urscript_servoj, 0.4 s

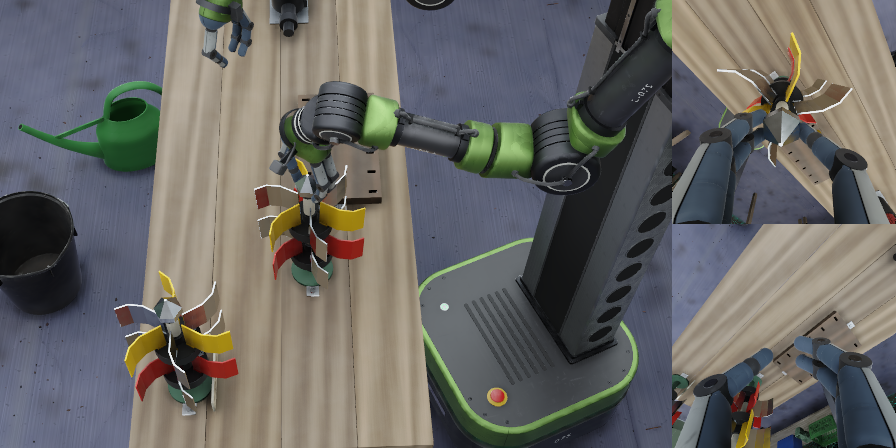R joints 29 14 93 35 -87 127, 543 -402 266, -4 6 -100, -86 -50 0, 23, tips 0 -21 145, 12 20 147, -12 20 147. L joints -27 14 94 23 -75 144, 530 -60 273, 0 0 -100, 44 -90 0, 32, tips 0 22 149, 12 -28 152, -12 -26 152. Torso joints 840. Base. Camera 873 844 1543, -23 -52 -82, -91 41 -1
servoj([0.5091, 0.2430, 1.6244, 0.6175, -1.5223, 2.2096]) # right
rq_move(208) # right
set_thumb([0.000, -0.021, 0.145]) # right
set_index([0.012, 0.020, 0.147]) # right
set_middle([-0.012, 0.020, 0.147]) # right
servoj([-0.4789, 0.2516, 1.6324, 0.4039, -1.3071, 2.5164]) # left
rq_move(191) # left
set_thumb([0.000, 0.022, 0.149]) # left
set_index([0.012, -0.028, 0.152]) # left
set_middle([-0.012, -0.026, 0.152]) # left
set_torso([0.840])
set_base([0.000, 0.000, 0.0000])

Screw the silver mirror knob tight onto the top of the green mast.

servoj([0.5103, 0.2416, 1.6267, 0.6183, -1.5233, 2.2090]) # right
rq_move(207) # right
set_index([0.012, 0.020, 0.146]) # right
set_middle([-0.012, 0.021, 0.147]) # right
servoj([-0.4811, 0.2506, 1.6348, 0.3968, -1.3058, 2.5271]) # left
rq_move(221) # left
set_thumb([0.000, -0.005, 0.139]) # left
set_index([0.012, -0.008, 0.147]) # left
set_middle([-0.012, -0.007, 0.147]) # left
set_base([0.000, 0.000, -0.0004])
